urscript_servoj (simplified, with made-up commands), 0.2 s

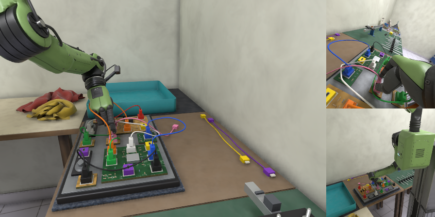R joints -17 24 93 -108 163, 198 -409 81, 7 -22 -97, -93 -37 2, 7, tips 14 32 124, 15 62 125, 7 45 62, -10 43 55. Torso joints 906. Base. Camera -404 -667 359, 94 15 -32, 15 -99 -1
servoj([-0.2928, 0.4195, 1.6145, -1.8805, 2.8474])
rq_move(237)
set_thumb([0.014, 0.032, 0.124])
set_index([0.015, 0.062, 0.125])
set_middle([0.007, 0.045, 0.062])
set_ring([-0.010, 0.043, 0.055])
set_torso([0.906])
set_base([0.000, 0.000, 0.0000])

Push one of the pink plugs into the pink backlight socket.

servoj([-0.2868, 0.4193, 1.5955, -1.8653, 2.8455])
rq_move(255)
set_thumb([0.015, 0.041, 0.122])
set_index([0.017, 0.053, 0.122])
set_middle([0.007, 0.044, 0.063])
set_ring([-0.010, 0.043, 0.056])
set_base([0.000, 0.000, -0.0001])
